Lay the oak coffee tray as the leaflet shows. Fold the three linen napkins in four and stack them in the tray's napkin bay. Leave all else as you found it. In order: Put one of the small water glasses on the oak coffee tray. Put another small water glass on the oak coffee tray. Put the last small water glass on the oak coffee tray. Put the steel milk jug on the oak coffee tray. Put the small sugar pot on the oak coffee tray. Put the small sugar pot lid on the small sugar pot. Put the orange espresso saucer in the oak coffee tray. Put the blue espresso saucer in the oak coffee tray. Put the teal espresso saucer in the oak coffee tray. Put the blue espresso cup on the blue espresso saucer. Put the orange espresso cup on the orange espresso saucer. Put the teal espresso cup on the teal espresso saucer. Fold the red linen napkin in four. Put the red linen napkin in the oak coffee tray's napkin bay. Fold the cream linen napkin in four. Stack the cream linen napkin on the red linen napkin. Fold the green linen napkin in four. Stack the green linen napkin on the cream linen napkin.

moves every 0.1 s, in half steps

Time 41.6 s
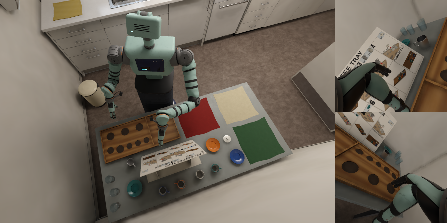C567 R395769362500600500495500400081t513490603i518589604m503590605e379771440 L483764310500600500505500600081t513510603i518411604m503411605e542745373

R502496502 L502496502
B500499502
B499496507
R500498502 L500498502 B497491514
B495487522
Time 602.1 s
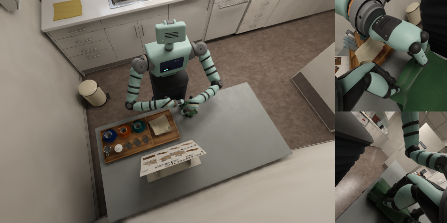C567 R525797390523597508592476531000t512527605i517539604m505541606e422768379 L532797369530595510590468530000t515471605i518460605m504463605e593761418

R490506498501500496500 L490506498501500494500
L496502501
R500500502 L500498502
hold
hold
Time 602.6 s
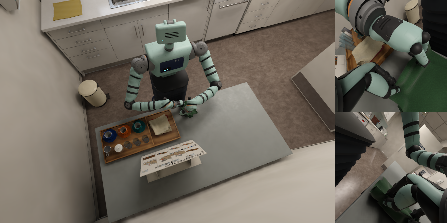C567 R523798390524597508591474531000t512527605i517539605m505541606e420769381 L531798369533594511589465529000t515471605i518460605m504463605e591761416

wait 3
R502496502
hold
hold
R499498504500500498500
hold
Rt503526489i498486492m500491494 Lt501474489i497515492m500505496
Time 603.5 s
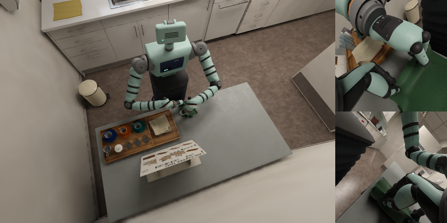C567 R524798390525596509591473531000t512527605i518539605m505541606e420769381 L531798368533594511589466529000t515471605i518460605m504463605e591761416

R502496502500502500500t502514495i500498498m499501498 L500496502t499487495i499503498m499495499
Rt501499499i500513501m499515501 Lt498502499i500486502m499486501
R500496502500500502500t501493500i500517501m501514500 L500496502499500504500t497508500i500484501m500484501
R498496502497500504500t500490501i499518500m501514499 L498494502497500506500t497511500i499481500m500485500
R496496501497500506500t500492501i500510500m501508499 L498494502497500507500t499509501i499490499m500489500
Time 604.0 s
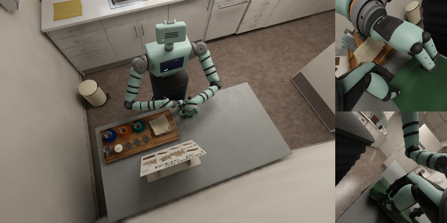C567 R523798390523597508592475531021t513522604i518557605m503555605e420769381 L530798368530595510590469530020t513477604i518443606m503446605e591761417

R494496499496500509500m500504500 L496496501496500511500t500504500i500496499m500494500
R492496499495500515500t500499500m500501500 L494498501494500519500i500501500
R490496500495500517500i500499500 L492496499492500523500
R490492498495500517500 L492494499492500523500
R492486499495500517500 L494488501492500521500
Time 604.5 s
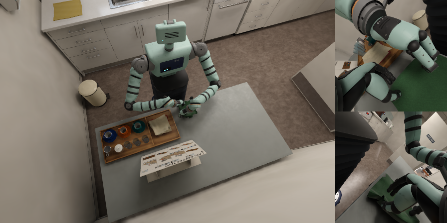C567 R520797389509600503594490531025t513520604i518558605m503558605e422764376 L528797367512599504594488531025t513480604i518442605m503442605e593766422

R496478501495500515500 L498478502494500519500
R498472502496500511500 L500472502495500515500t500499500e504510513
R500468502497500507500 L502468502496500511500
R500474502499500506500 L500474502497500507500
R500486502 L500486502
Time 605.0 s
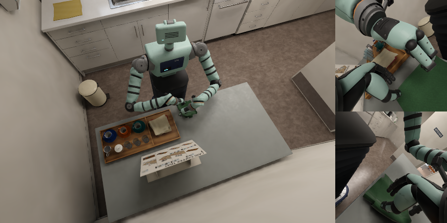C567 R520791388500600500595499531025t513520604i518558605m503558605e426756370 L527791367500600500595500532024t513479604i518443605m503442605e594768425

hold
hold
hold
L507498505t500496500i500505500m500505500
L517498509
L524498511i500505500m500505500
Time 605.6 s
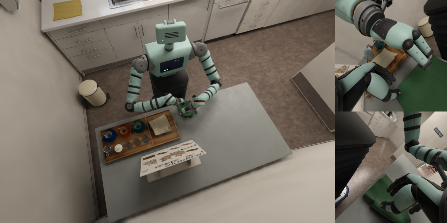C567 R520791388501600501595499531025t513520604i518558605m503558605e427756370 L529791368500600500595500531018t513476604i518446605m503445605e596768427

L532498512t500497500i500505500m500505500
L538498515t500497500i500505500m500505500
L539498518502500500500t500497500i500506500m500505500
L539500520t500497500i500506500m500505500
L539502522t499497500i500506500m500505500e521506530
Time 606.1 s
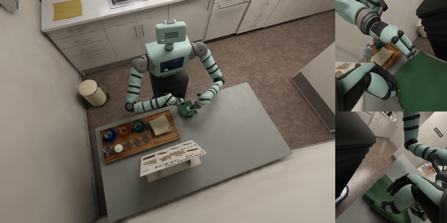C567 R520791388501600501595499531025t513520604i518558605m503558605e427756370 L539791372500600500595500532007t513472604i518453606m503452605e603767433

L534506527500500500500t499496501i500505500m500505500
L531510530m500505500
L529512532t500495500
L527514532t500493500
L521518528t501492497i500505498m500503499
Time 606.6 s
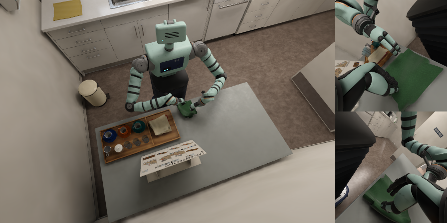C567 R520791388501600501595499531025t513520604i518558605m503558605e427756370 L548795380500600500595500532000t512467605i518457606m503458605e609769444

L514522525t502484493i499511495m500505497
L508526520t501490496i499507497m500503498
L502526513
L499520508t501497499i500502499m501500500
L499512506t501497499
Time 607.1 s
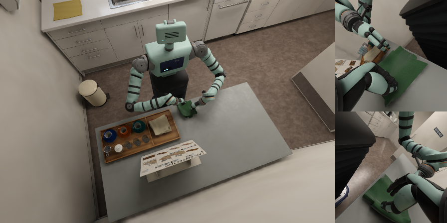C567 R520791388500600501595499531025t513520604i518558605m503558605e427756370 L550802384500600500595500532000t512464604i518458605m503459605e609773450

L499506504
Lt501497499m500501500
hold
hold
L500498502
L500502502
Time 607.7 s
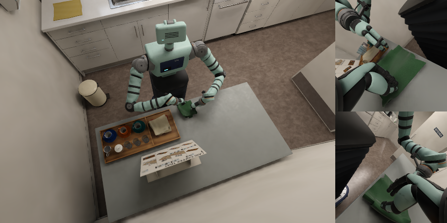C567 R520791388500600501595499531025t513520604i518558605m503558605e427756370 L550803384500600500595500532000t512465604i518458605m504459605e609773451

L500504502
L500502502
Lt501488495i498511496m500505498
L498498502t503478490i497517492m501508496
Lt504475487i497520490m501509495
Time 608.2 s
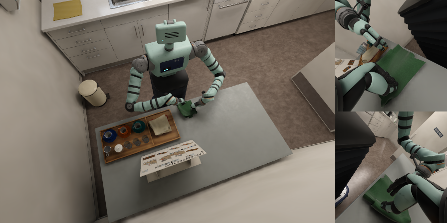C567 R520791388500600501595499531025t513520604i518558605m503558605e427756370 L550804384500600500595500532000t512463604i518460605m505460605e608774451

L500500502t504475487
L504500503
L507498505
L513498509
L520500512t505478489
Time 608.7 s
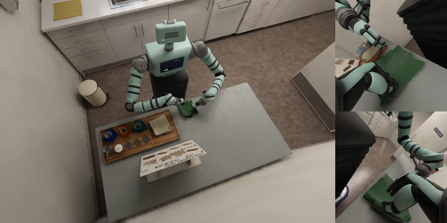C567 R520791388501600501595499531025t513520604i518558605m503558605e427756370 L552804385500600500595500532000t510461603i518463604m502461604e609773452

L526500515
L530500516
L530500516
L530500516500500500500m502508496
L532500516
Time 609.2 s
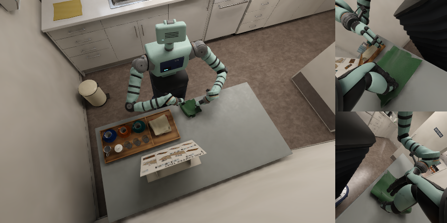C567 R520791388501600501595499531025t513520604i518558605m503558605e427756370 L560804389500600500595500532000t511460603i518463604m503461605e613771459

L532500516t505478488
L532500516
L531500518
L531502518m500509495
L532500516
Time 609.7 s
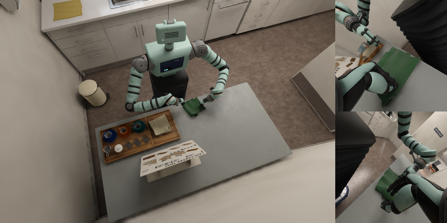C567 R520791388501600501595499531025t513520604i518558605m503558605e427756370 L569804393500600500595500532000t511460603i518463604m504461605e617768465

L528500515
L524500513
L519502510t505478488
L515500509
L509500508
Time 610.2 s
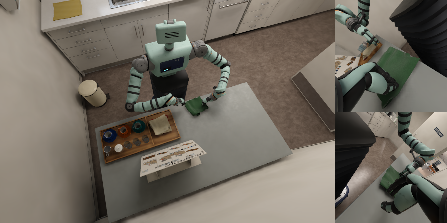C567 R520791388500600501595499531025t513520604i518558605m503558605e427756370 L575804396500600500595500532000t511460603i518463604m504461605e619766470

hold
hold
hold
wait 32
L503500505
L508500510
